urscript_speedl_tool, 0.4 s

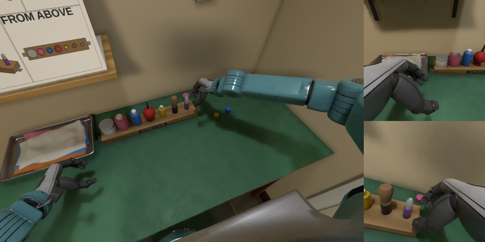R 56 514 506, -41 91 -1, -11 -4 99, 35, tips 14 22 125, 22 72 126, 4 72 125. L -286 502 186, 46 79 41, 67 0 -74, 52, tips 15 -14 124, 21 -81 126, 4 -80 125. Base. Head -20 53. Camera 1364, 0 80 61, 100 0 0

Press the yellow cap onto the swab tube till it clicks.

speedl(in_tool([-0.083, -0.026, -0.032, 0.09, -0.16, 0.01]), a=5) # right
rq_move(160) # right
set_thumb([0.000, 0.000, 0.000]) # right
set_index([0.000, 0.000, 0.000]) # right
set_middle([0.000, 0.000, 0.000]) # right
speedl(in_tool([0.000, 0.000, 0.000, 0.00, 0.00, 0.00]), a=5) # left
rq_move(117) # left
set_thumb([0.000, 0.000, 0.000]) # left
set_index([0.000, 0.000, 0.000]) # left
set_middle([0.000, 0.000, 0.000]) # left
set_base([0.000, 0.000, 0.000])
set_head([0.00, 0.00])
